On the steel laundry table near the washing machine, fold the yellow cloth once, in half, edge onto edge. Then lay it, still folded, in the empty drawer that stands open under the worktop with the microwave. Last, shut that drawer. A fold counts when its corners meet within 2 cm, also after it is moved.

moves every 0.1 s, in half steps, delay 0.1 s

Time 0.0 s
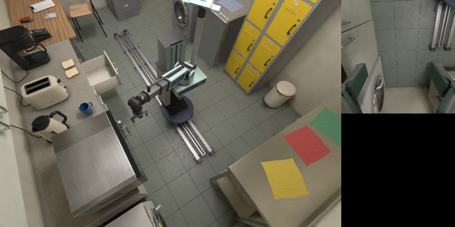C564 R450790382500600500586500551096e464742401

hold
R515500498
R539498495
R573496491
R603492488
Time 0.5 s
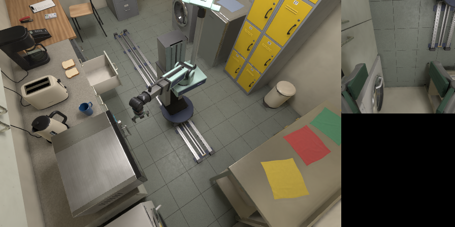C564 R453790382500600500586500551096e466742401

R624492486497500500500
R635490485
R639492484
R641490482499500499500
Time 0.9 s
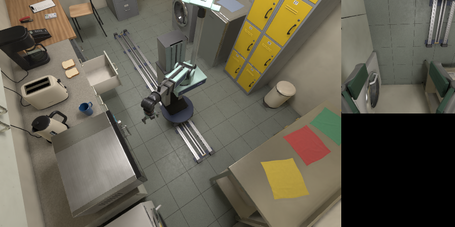C564 R474788379499600499586501551096e482741400

R642490481
R642490481
R642492481497500497500
R642492481
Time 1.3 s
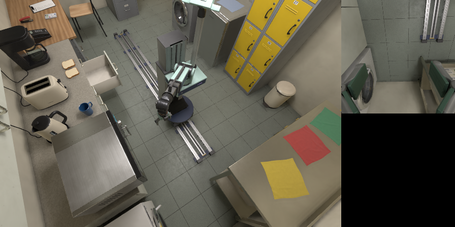C564 R497787376499600498586501551096e502740399

R642490481
R642490483
R642490489499500499500
R643490495497500497500
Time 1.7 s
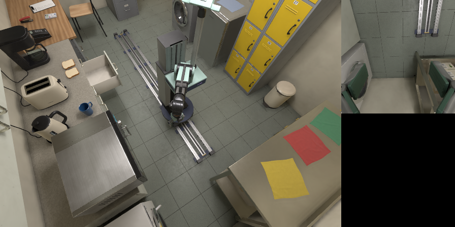C564 R521785373500600497586502551096e522739397

R643490500
R643490506
R644490512
R642490519497500497500
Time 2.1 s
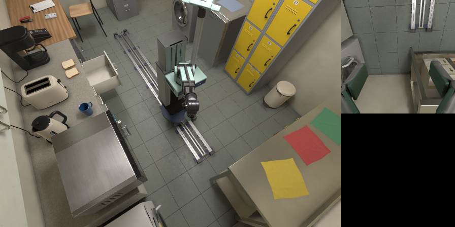C564 R545783373500600496586502551096e542738397

R641490526
R639492532
R639492537
R636494543500500497500
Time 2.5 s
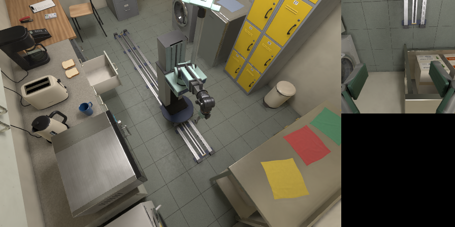C564 R569782377500600495586502551096e561736401

R635496548
R633496550498500496500
R634498552
R633498553
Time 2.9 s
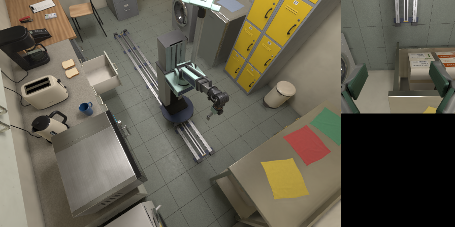C564 R592781385501600494586502551096e580736407

R634498552
R634498552500498497500
R635500550
R634500549500500497500
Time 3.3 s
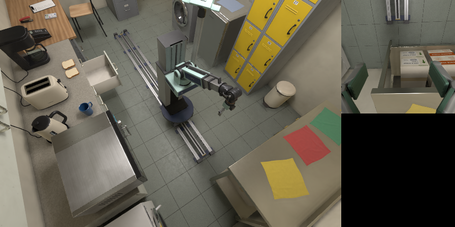C564 R614781394502600493586502551096e598735415

R630500548500500497500
R624500545
R605500539500500497500
R582500529500500497500
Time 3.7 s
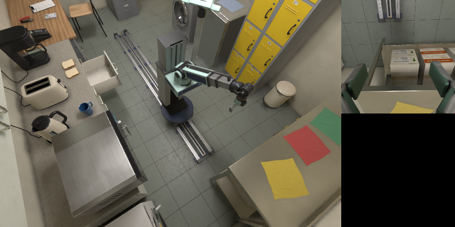C564 R636781401503600493586501551096e617735421

R553500519
hold
hold
hold
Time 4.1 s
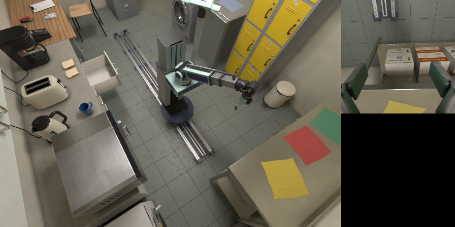C564 R645781405503600493586501551096e626735424

R500500500
B503500500
B510500500
B519500500
B529500500
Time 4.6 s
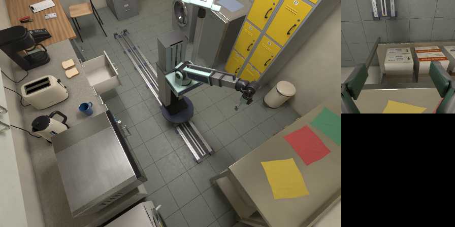C564 R646781403504600493586500551096e627735422

B538500500
B547500500
B554500500
B559500500
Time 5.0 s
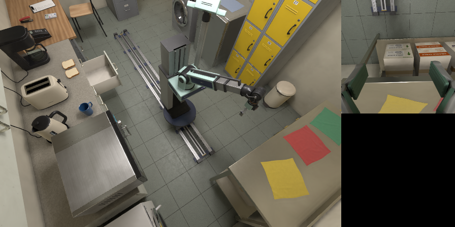C564 R654781390504600493586500551096e635735409

B563500499
B566500499
B569500500
B569500500
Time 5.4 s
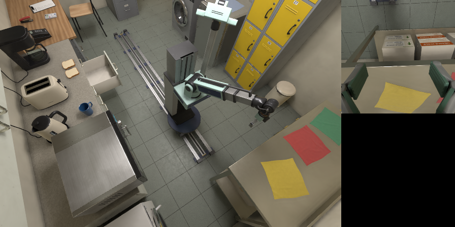C564 R667781366504600493586500551096e648735386

B568500500
B565500500
B561500500
B556500500
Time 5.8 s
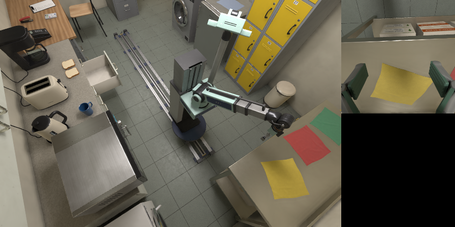C564 R683781341504600493586500551096e664735360

B550500500
B543500500
B535500499
B525500499
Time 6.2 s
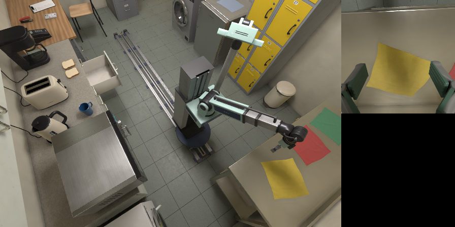C564 R694781322504600493586500551096e675735341

B515500500
B506500501
hold
hold
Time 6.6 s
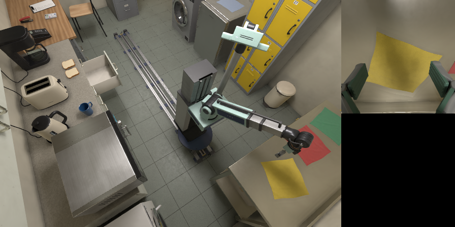C564 R698781315504600493586500551096e679735335

hold
hold
R499508480500504500495
R497516459501508501485
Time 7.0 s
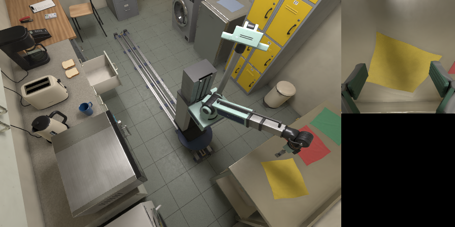C564 R698781316504600493586500551096e679735335

R494528429503512500500
R494536408503516500475
R494544391504520501500
R493548383504522501490
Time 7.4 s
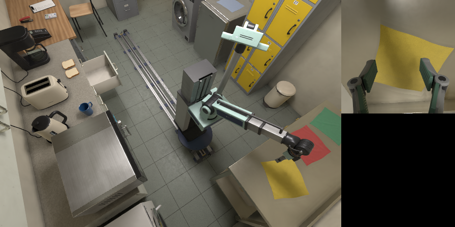C564 R697786304503600494589500545070e679737326

R492550379503522503500
R490550377501522501488
R490550377501522501500
R490550377504522501488
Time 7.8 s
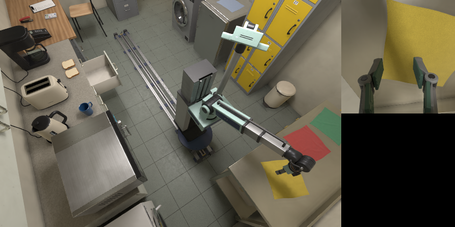C564 R696794284502600496594500533049e680744307

R491550376504524501500
R492550379504522501492
R493544388501520501500
R493540401501518501496
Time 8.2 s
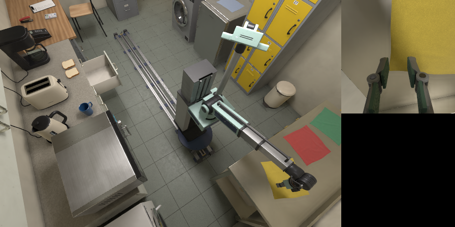C564 R694802263501600499598500520031e680750286

R495530422501514501500
R496522445500510500500
R499512469500506500500
hold
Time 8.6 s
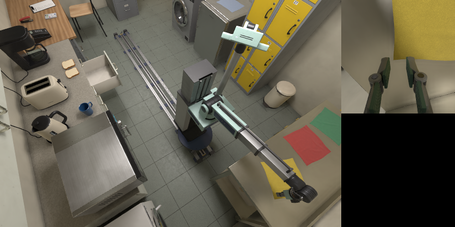C564 R693807250500600500599500513027e680755272

hold
hold
hold
R500522492
R498542485
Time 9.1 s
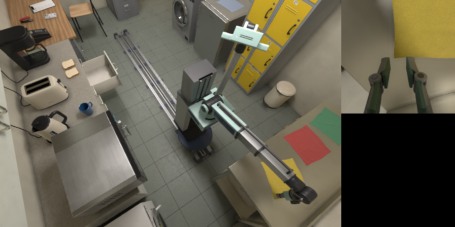C564 R693808249500600500599500511027e680756270

R496560478
R497562476
R499552480
R501542487
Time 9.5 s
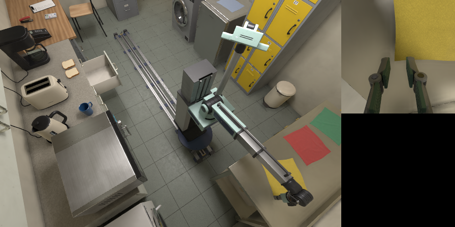C564 R693817246500600500599500511027e680763267

R500532494
R500528497
R500520500
R500510500
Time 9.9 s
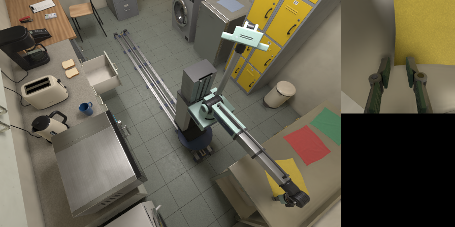C564 R693823245500600500599500512027e680768266

hold
hold
R500508500
R500510500
R500512500
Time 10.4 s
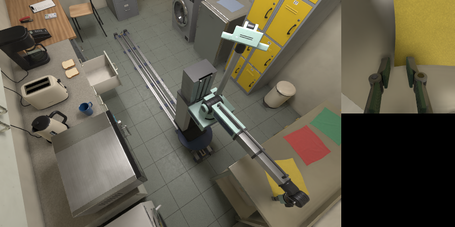C564 R693823245500600500599500512027e680769266

hold
hold
R501508501500500503493
R503506500500500503486
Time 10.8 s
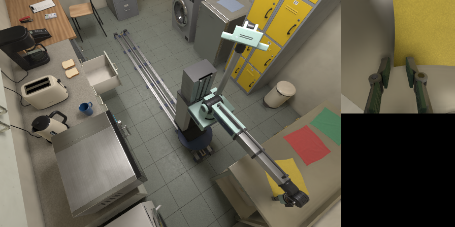C564 R693823245501600500599499512027e680769266

R506506500
R506506500500500503495
R507506501
R507506501500500500495
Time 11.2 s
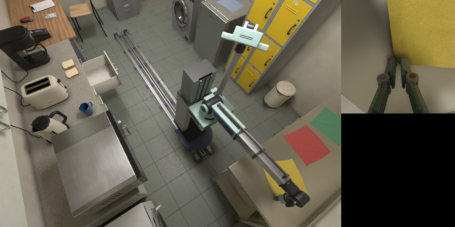C564 R694823245500600500599500512007e681769266

R507508501
R510504501
R517490508
R525472514
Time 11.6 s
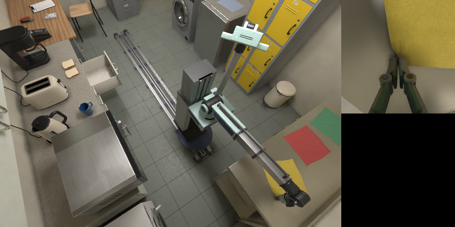C564 R695823245501600500599499512002e681769266

R536456522
R549444529
R570438536
R586428543
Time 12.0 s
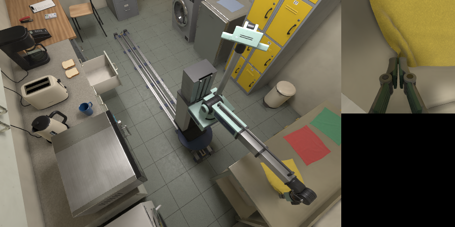C564 R701816249500600500599500512002e686764269

R596426547
R603426548
R603432548
R597438542
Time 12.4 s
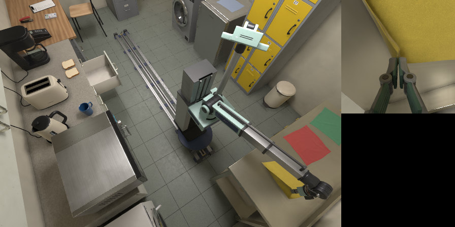C564 R717804256500600500599500512002e700753275

R579450535
R561464526
R536478517
hold
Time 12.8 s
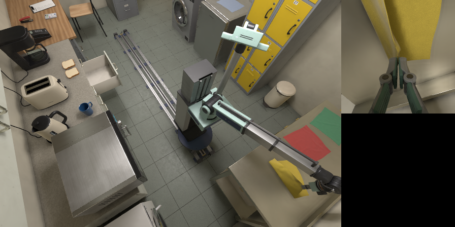C564 R730796262500600500599500512002e713745280

hold
R500500500
hold
hold
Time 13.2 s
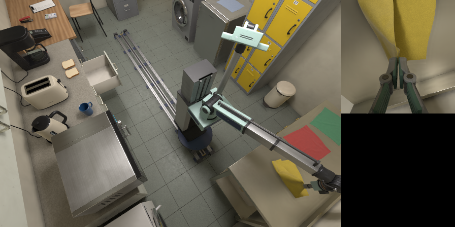C564 R732795263500600500599500511002e715744280

hold
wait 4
R514510491
R529522483
R547536472
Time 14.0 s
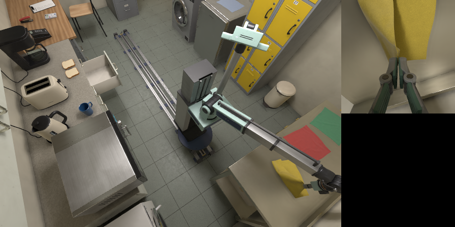C564 R732795262500600500599500512002e715744280

R555546466
R556554462
R552556464
R543548471
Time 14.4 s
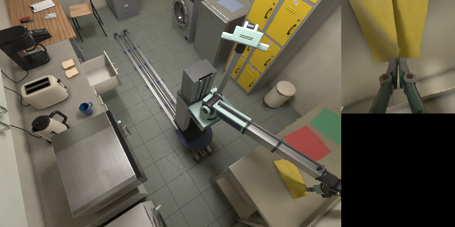C564 R740802257500600500599500511002e723750275

R532540477
R519524488
R510512492
hold
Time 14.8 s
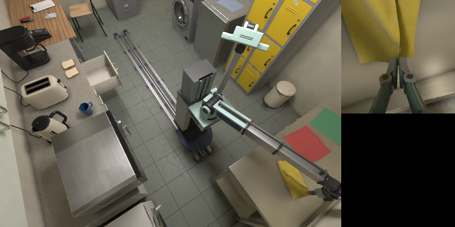C564 R746809253500600500599500512002e729756271

hold
hold
hold
R510516495
R519534488
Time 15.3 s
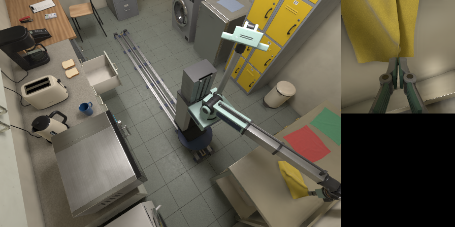C564 R746810252500600500599500512002e729757270

R528548485
R526550483
R522546485
R516540488500500500518
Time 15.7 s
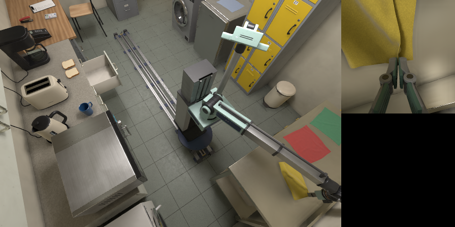C564 R751817250500600500599500512002e733763268

R510528492
hold
R501504499
R500502500500500500514
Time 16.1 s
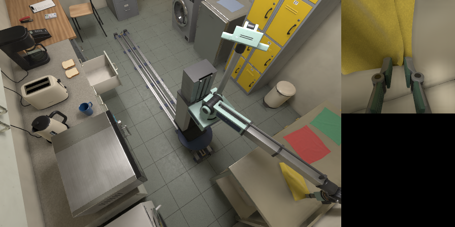C564 R752822249500600500599500512020e735767266

R500500500
R500500500
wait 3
R500478500
R500454503
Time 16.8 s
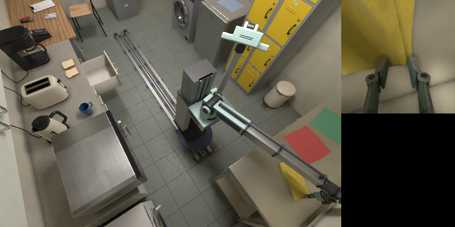C564 R752822249500600500599500512034e735767266

R496432516
R490424534
R482442565
R475462593500500500497
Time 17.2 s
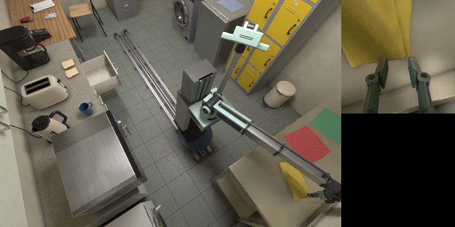C564 R752813251500600500599500511034e734759268

R469484615
R466492623
R465496625500500500496
R465498625
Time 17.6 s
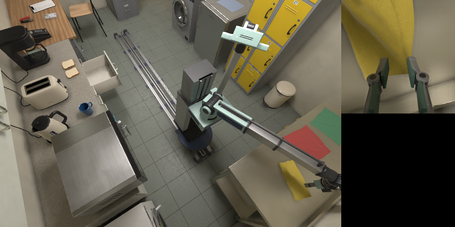C564 R747808268500600500599500511031e729755285

R466498623
R466498621
R470498613
R472500602
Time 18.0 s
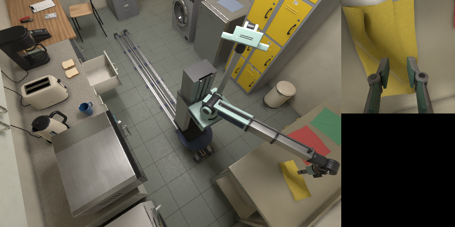C564 R741807289500600500599500512029e722755305

R478500580500500500497
R484500556
R492498533
hold
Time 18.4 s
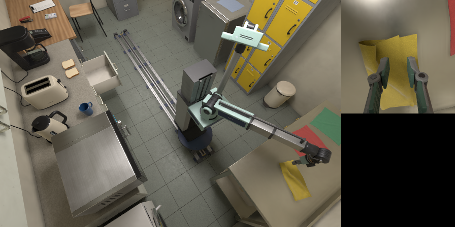C564 R737807303500600499599500512027e718756319

hold
hold
hold
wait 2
R499522501500498500500
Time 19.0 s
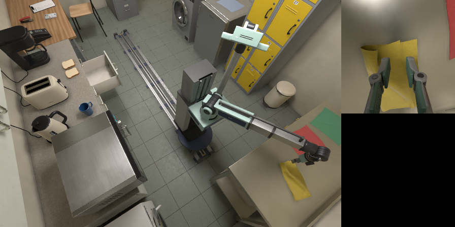C564 R737807305500600500599500512026e717755320

R499544504500496500500
R497562506500494500500
R497566506500494500500
R497556506
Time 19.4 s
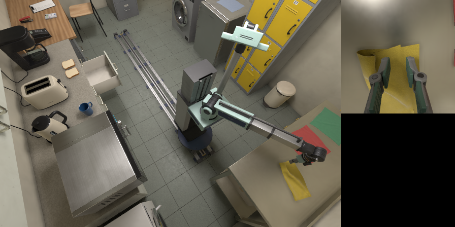C564 R737814306500600500599500514026e717760321

R499542504500496500500
R500532503
R499526501500498500494
R497518500500500500500
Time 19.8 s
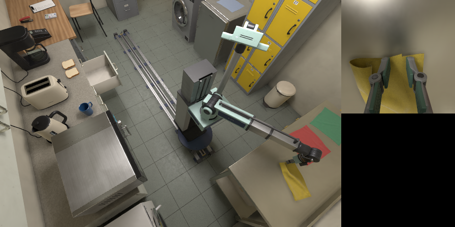C564 R737821307500600500599500516026e717767322

R496510499500500500487
R493504499
R494504497500500500495
R493504499
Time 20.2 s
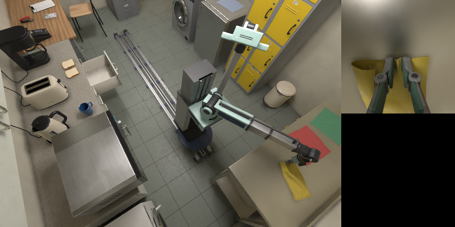C564 R736823307500600500599500516010e716769322

R493504499500500500495
R493504499
R493504499
hold
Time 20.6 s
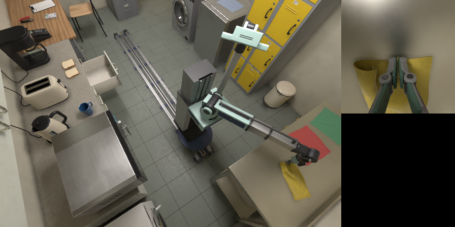C564 R735823306500600500599500516002e715769322

hold
hold
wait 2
R498486496
R498468490
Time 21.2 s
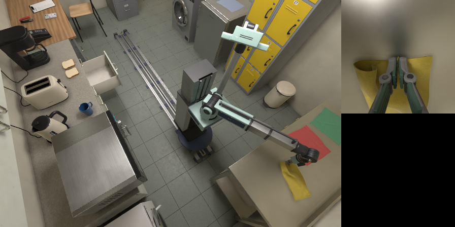C564 R734823306500600500599500516002e714769321

R498446482
R497432473500502500500
R495416463
R497410459500504500500
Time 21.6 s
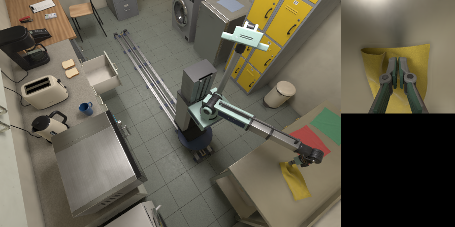C564 R734814303500600500599500515002e714763319

R509430473
R524466492
R535510515
R538540529
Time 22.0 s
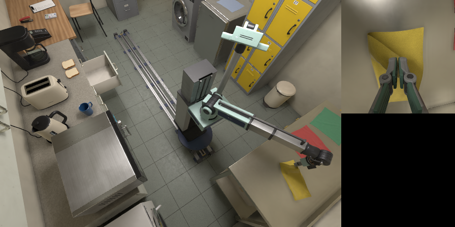C564 R736804299500600500599500514002e716753314

R531550534
R524546530
R514530518
hold
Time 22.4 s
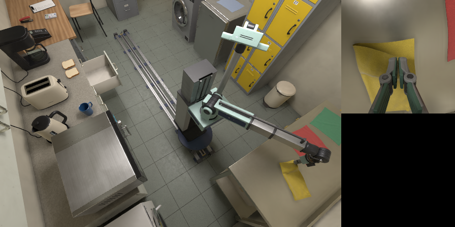C564 R741811304500600499599500514002e721758319

hold
hold
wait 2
R507512504
R516524509
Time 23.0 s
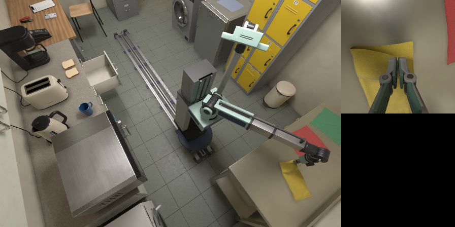C564 R741813305500600500599500514002e721760319

R525536512
R526538513
R523538510
R519534509500500500517
